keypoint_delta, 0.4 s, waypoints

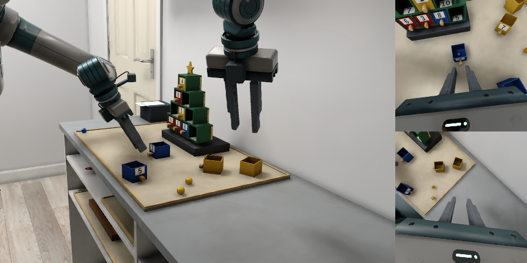R 108 188 763, 16 93 34, 91 0 -42, 34. L -166 343 1072, 44 87 25, 49 0 -87, 28. Base. Camera 395, 1 26 96, 100 -3 0

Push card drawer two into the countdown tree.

R500500500 L523526510500501503498501502
